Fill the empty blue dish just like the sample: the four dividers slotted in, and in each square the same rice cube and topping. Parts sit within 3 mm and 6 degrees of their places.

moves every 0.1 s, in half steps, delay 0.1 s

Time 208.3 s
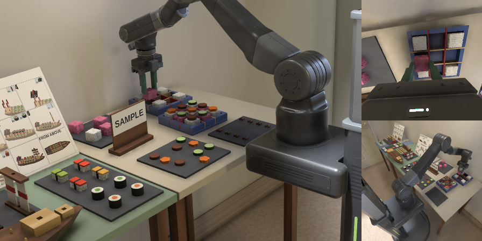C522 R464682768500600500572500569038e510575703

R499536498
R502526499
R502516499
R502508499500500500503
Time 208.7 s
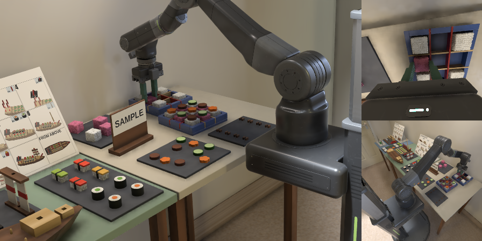C522 R464688767500600500572500569038e509579704

hold
hold
hold
hold
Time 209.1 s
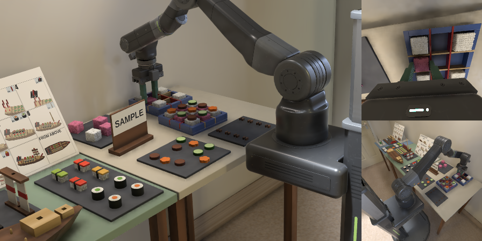C522 R464689767500600500572500569041e509579704

hold
hold
R502476499
R498456494500498500506
R473456471500494500500
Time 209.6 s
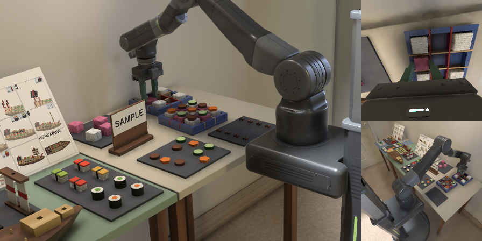C522 R463684767500600500572500570041e510576703

R445468444500492500500
R427474428500490500500
R421478420500488500500
R417484416500486500500
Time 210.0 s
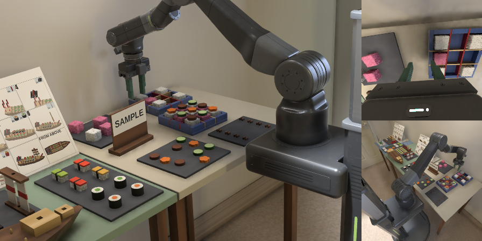C522 R449678753500600500566500575047e503574693

R417490416500486500500
R417498416500488500500
R419504419498488501500
R432510431498488501500
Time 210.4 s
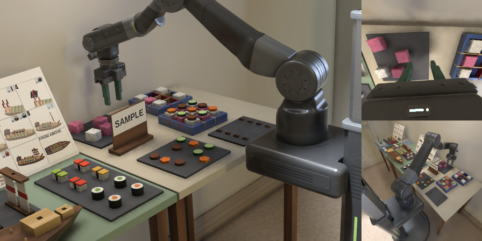C522 R430678734500600500558500581047e495578683

R449514449500492500500
R474510472
hold
R503496500500500503500
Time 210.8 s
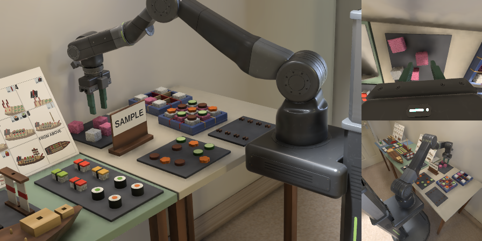C522 R422680727501600500555499583047e491582679

hold
hold
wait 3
R504498502
hold
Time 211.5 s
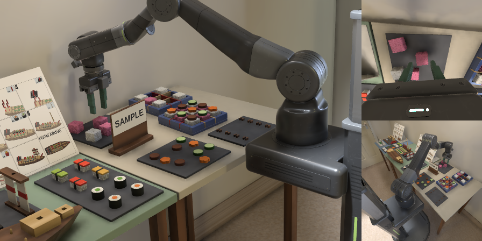C522 R423680728500600500555500583047e491581679

hold
hold
R502522499500498500500
R502544499
R503544500
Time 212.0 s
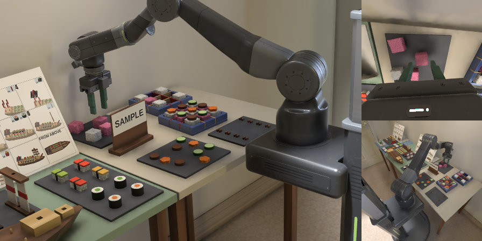C522 R423684728500600500554500584047e490584679

R504528499
hold
R502502499
hold
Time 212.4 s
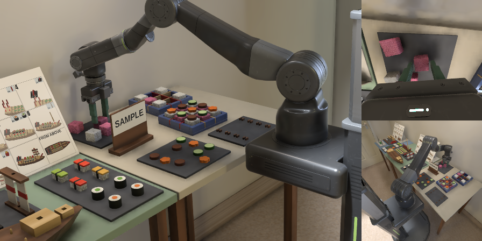C522 R423689728500600500554500584047e489585680

R503498500500500500488
R503498500
hold
hold
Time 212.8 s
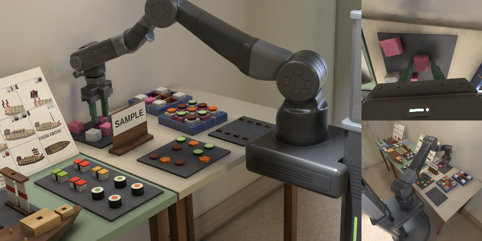C522 R423689728500600500554500584038e489586680

hold
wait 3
R502458499
R507422505
R530430527500502500500
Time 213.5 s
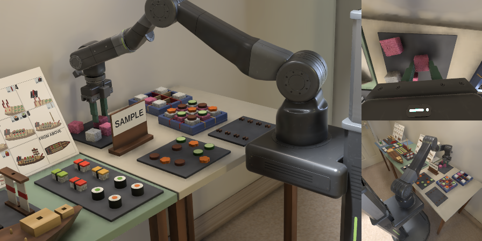C522 R423683728500600500554500584038e491581679

R558464553500506500500
R576482572500508500500
R581486578500508500500
R585490580500510500500
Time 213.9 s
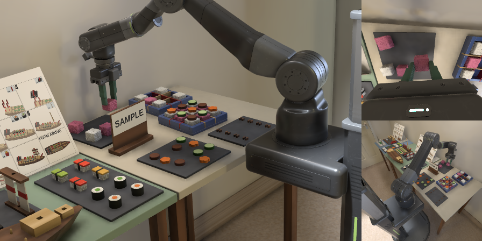C522 R436676740500600500558500581038e499574687

R585492580500510500500
R585496580500510500500
R585498580500510500500
R585500580500508500500
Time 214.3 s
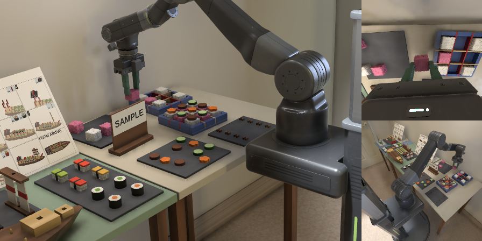C522 R454675758500600500564501577038e508572697

R585504580502508499500
R585508580502510499500
R583510577500510500500
R569512564500508500500
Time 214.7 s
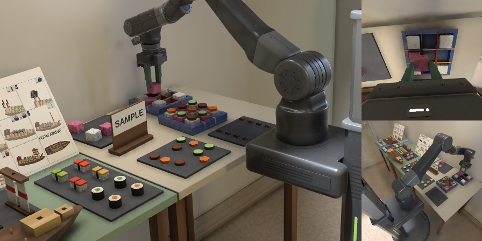C522 R473676776500600500569500572038e517574708

R553514547
R528508524502502499500
R509500505
R500498497
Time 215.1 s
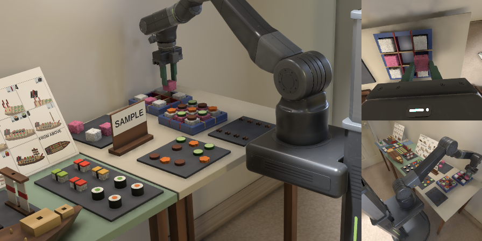C522 R482679785500600500572500570038e520576712

hold
hold
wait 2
R497498497
hold
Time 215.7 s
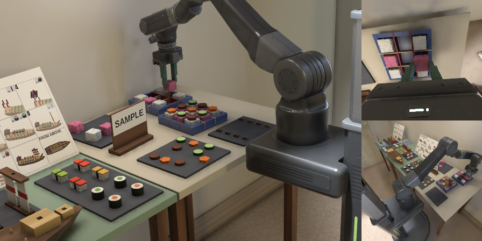C522 R482679785500600500572500570038e520576712

hold
hold
R502516499
R502536499
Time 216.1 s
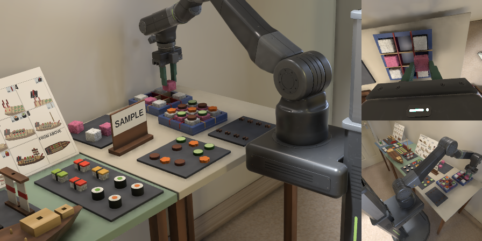C522 R482680785500600500572500570038e519577713

R502540499
R502530499501500502500
R502522499
R500512497500500500510
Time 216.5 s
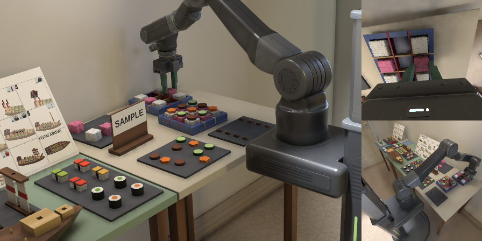C522 R482688785500600500572500570038e518581714

R500504497500500500503
hold
hold
hold
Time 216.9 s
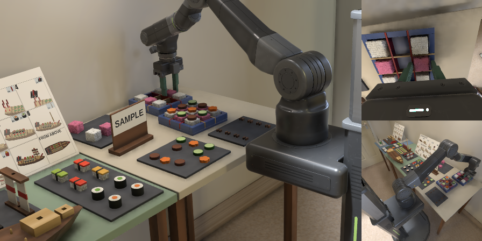C522 R482689785500600500572500570041e518581714

hold
hold
R502476499
R496458493500500500506
R476460462500498500500
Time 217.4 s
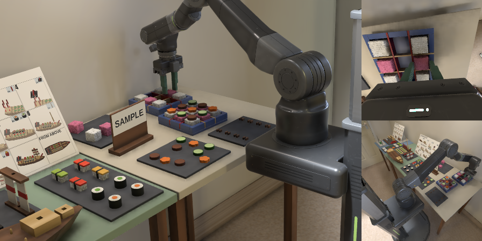C522 R482684784500600500572500570041e519579713

R452474430500494500500
R434478409500492500500
R428482398500492500500
R427486397500492500500
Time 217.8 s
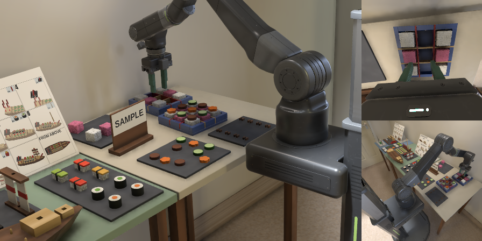C522 R468680766500600500568500574047e513571702

R427488397500492500500
R426490395500492500500
R426490395500490500500
R427494397498490501500
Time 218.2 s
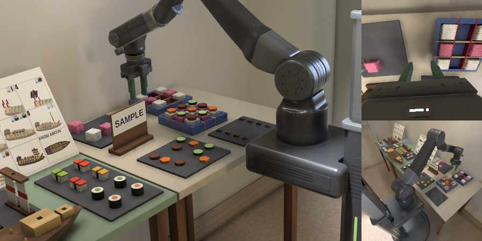C522 R452678743500600500563499578047e505567688

R427496397498492501500
R427498397500492500500
R427500397500492500500
R425504398498492501500
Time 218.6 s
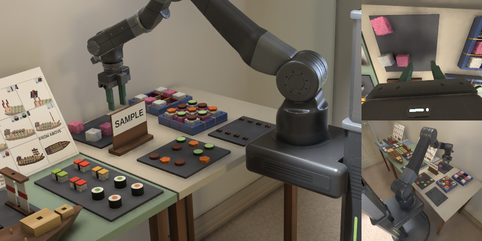C522 R435677721500600501558499582047e498568675

R429508400498492501500
R442510415500492500500
R456510435500494500500
R477506467
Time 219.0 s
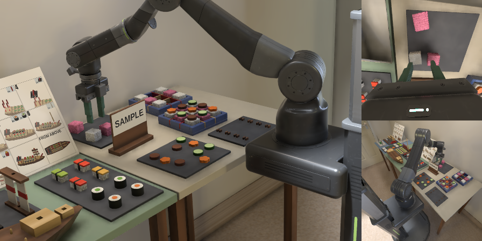C522 R421680702501600500553499585047e491572664

R495500491
hold
R503498500
hold
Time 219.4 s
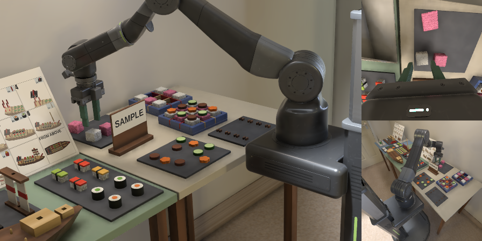C522 R420680701500600500553500585047e490573664

hold
R504498502
hold
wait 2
R503522500
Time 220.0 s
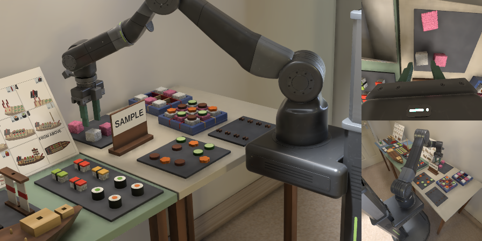C522 R420680701500600500553500585047e490573664

R503544500
R501542502
R501526502
R503512500
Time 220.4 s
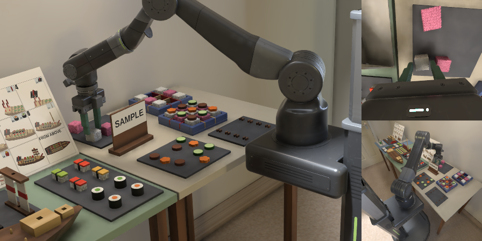C522 R420689701500600500553500585047e488577665

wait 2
R503496500500500500488
hold
R503498500
hold
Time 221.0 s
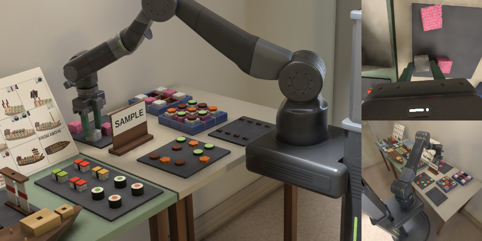C522 R420689701500600500553500585047e488578665

hold
hold
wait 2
R503458500
R507420505498498501500
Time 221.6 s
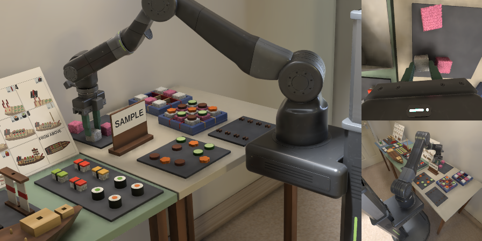C522 R420686701501600500553500585038e489576665

R523424530500484503500
R543452558500470500500
R555466579500460500500
R563472588500454500500
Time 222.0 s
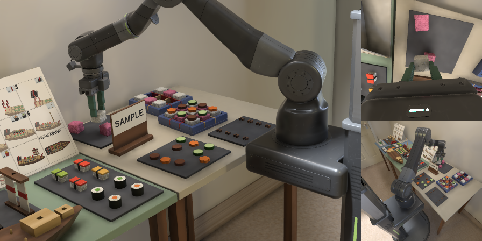C522 R428673712499600500535500594038e496567670

R567478593500454500500
R568484594502454499500
R568490594502454499500
R567494593500454500500
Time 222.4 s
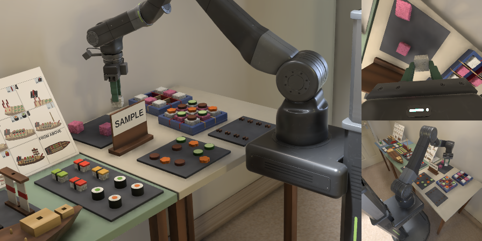C522 R443670733500600500500500600038e503564681

R567498593500454500500
R568502594500452500500
R568508594501452502500
R567512593503454500500
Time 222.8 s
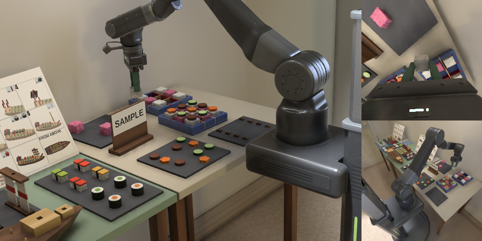C522 R457671754499600499464501593038e510566693

R564518592502454499500
R562524586500456500500
R552530571500462500500
R539526553503470500500
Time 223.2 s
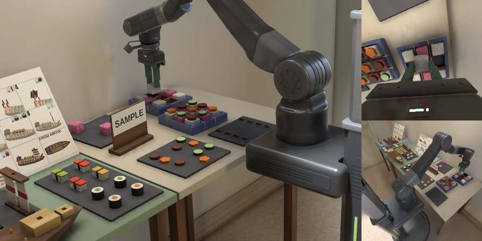C522 R470677773500600499436501577038e515573705

R522514529503484500500
R508502506
hold
hold
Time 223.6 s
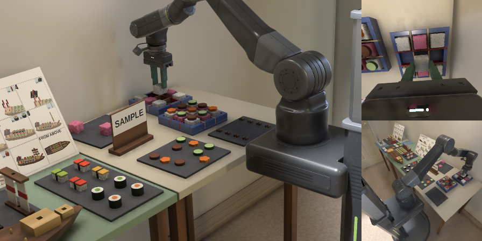C522 R473679777500600500431500572038e516574707

hold
hold
R500498497
R497498497
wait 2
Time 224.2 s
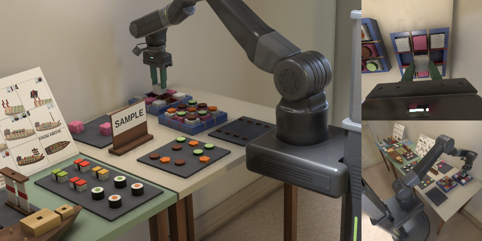C522 R473679776500600500431500572038e515575707

hold
R503518497
R503536497500498500500
R500540497
R499532498500500500500
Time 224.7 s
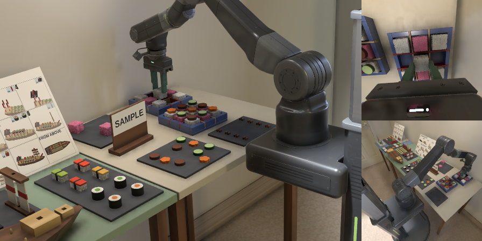C522 R473685776500600500430500571038e514578708

R502522499
R502512499500500500503
hold
hold
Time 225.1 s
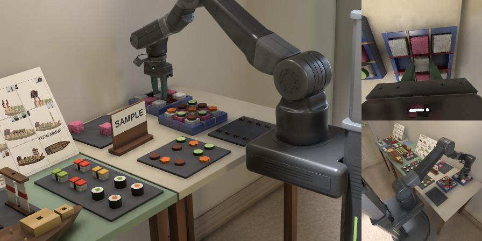C522 R473689776500600500430500572038e513580709

hold
hold
hold
hold
R502478499
